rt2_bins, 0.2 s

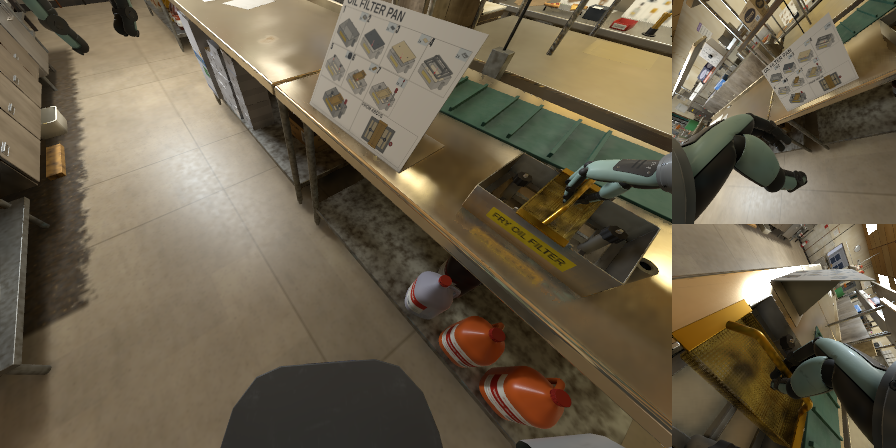R 427 -482 969, 11 -22 -97, 87 49 -1, 0, tips 14 37 104, 20 44 105, 5 41 105. L 483 212 1208, 0 0 -100, -91 41 0, 40, tips 13 -13 105, 20 -66 105, 5 -65 105. Base. Camera 178 -6 1287, 56 -5 -83, -6 -100 1

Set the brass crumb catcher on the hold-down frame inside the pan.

0 128 128 131 128 128 128 255 128 128 128 128 128 128 128 128 128 128 128 128 128 128 128 129 128 128 128 128 128 128 128 128 128 128 128 128
